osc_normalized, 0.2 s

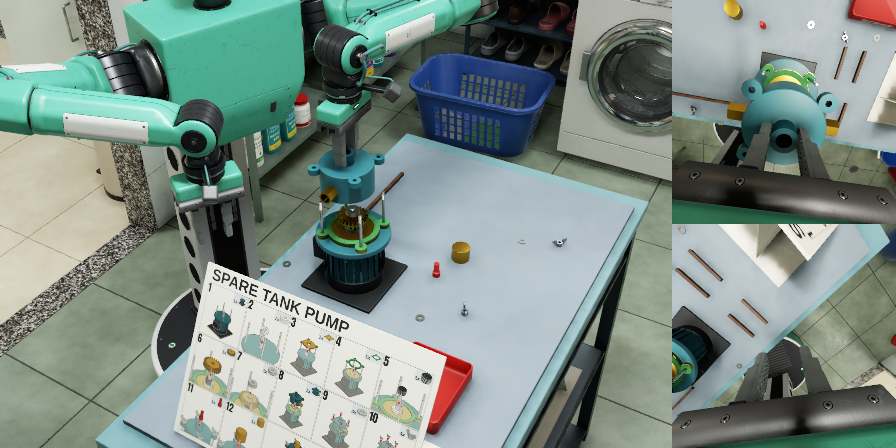R 519 -264 259, -1 -1 -100, -17 -98 1, 38. L 519 13 307, 1 0 -100, 41 -91 0, 31. Base. Camera 1564 -676 1123, -67 42 -61, 56 83 -4

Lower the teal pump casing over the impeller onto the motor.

[-0.001, -0.002, 0.000, 0.000, 0.000, 0.000, 0.31, 0.043, 0.017, -0.107, 0.000, 0.000, 0.000, 0.62, 0.000, 0.000, 0.000]
